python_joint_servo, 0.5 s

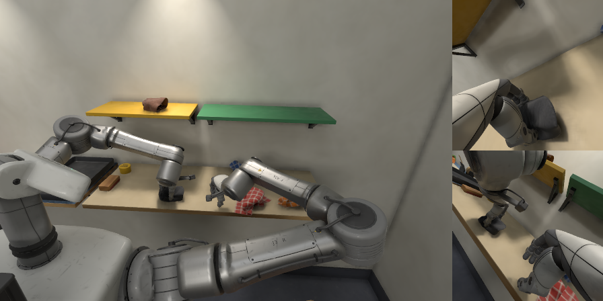R joints 46 106 -39 131 -104 35 -143, 502 -294 68, 29 11 -95, 89 35 31, 38, tips 14 24 134, 25 78 136, 6 78 135, -11 79 131. L joints 113 20 -93 90 -109 94 -61, 584 -78 24, 17 9 -98, -87 -45 -19, 41, tips 14 -21 134, 25 -78 135, 7 -78 136, -12 -79 132. Torso joints 501. Base. Camera -238 -360 622, 91 4 -42, 5 -100 2
right.servo_j([0.810, 1.844, -0.683, 2.279, -1.808, 0.618, -2.494])
right.gripper.move(0.038)
right.move_thumb(0.014, 0.024, 0.134)
right.move_index(0.025, 0.078, 0.136)
right.move_middle(0.006, 0.078, 0.135)
right.move_ring(-0.011, 0.079, 0.131)
left.servo_j([1.980, 0.356, -1.617, 1.579, -1.902, 1.636, -1.057])
left.gripper.move(0.041)
left.move_thumb(0.014, -0.021, 0.134)
left.move_index(0.025, -0.078, 0.135)
left.move_middle(0.007, -0.078, 0.136)
left.move_ring(-0.012, -0.079, 0.132)
torso.move(0.501)
base.move(0.000, 0.000, 0.000)

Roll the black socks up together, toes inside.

right.move_index(0.025, 0.078, 0.135)
left.servo_j([2.001, 0.323, -1.641, 1.601, -1.940, 1.669, -1.002])
left.gripper.move(0.018)
left.move_thumb(0.016, -0.037, 0.132)
left.move_index(0.024, -0.063, 0.134)
left.move_middle(0.007, -0.065, 0.135)
left.move_ring(-0.012, -0.063, 0.132)
